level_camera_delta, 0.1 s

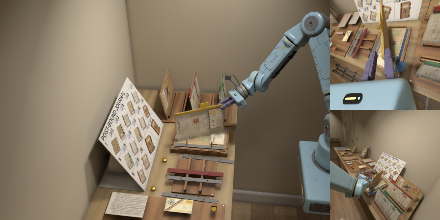R 187 1078 1429, -87 39 -30, -25 17 95, 18. Base. Camera 1240, -3 61 79, 100 5 0

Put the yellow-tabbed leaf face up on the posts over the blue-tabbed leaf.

R501499501500502513500 B500500500
